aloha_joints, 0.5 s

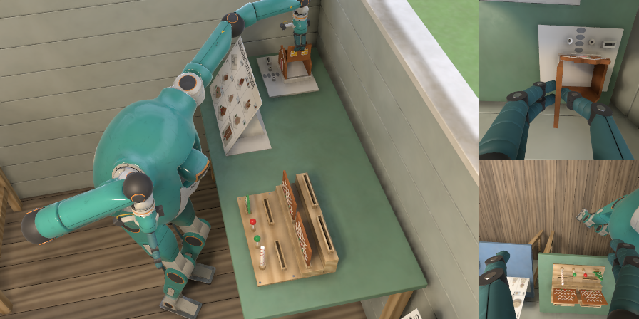R joints 81 134 -30 120 -42 111 82, 202 -397 1217, 0 0 -100, -59 81 0, 126, tips 0 -84 140, 12 83 141, -12 83 141. L joints 98 105 -93 47 -72 95 82, 329 743 1060, 0 0 -100, -48 87 0, 1, tips 0 9 145, 12 -10 147, -12 -10 146. Torso joints 462. Base. Camera 694 -1009 2422, -23 60 -76, 95 32 -3
[1.714, 1.833, -1.621, 0.821, -1.251, 1.654, 1.427, 0.01, 0.000, 0.009, 0.145, 0.012, -0.010, 0.147, -0.012, -0.010, 0.146, 1.414, 2.333, -0.524, 2.101, -0.727, 1.939, 1.424, 1.00, 0.000, -0.084, 0.140, 0.012, 0.083, 0.141, -0.012, 0.083, 0.141, 0.462, 0.000, 0.000, 0.000]

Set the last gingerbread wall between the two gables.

[1.707, 1.835, -1.700, 0.837, -1.199, 1.580, 1.424, 0.00, 0.000, -0.014, 0.132, 0.012, 0.010, 0.137, -0.012, 0.009, 0.136, 1.415, 2.335, -0.523, 2.100, -0.726, 1.940, 1.423, 1.00, 0.000, -0.084, 0.140, 0.012, 0.083, 0.141, -0.012, 0.083, 0.141, 0.462, 0.000, 0.000, 0.000]
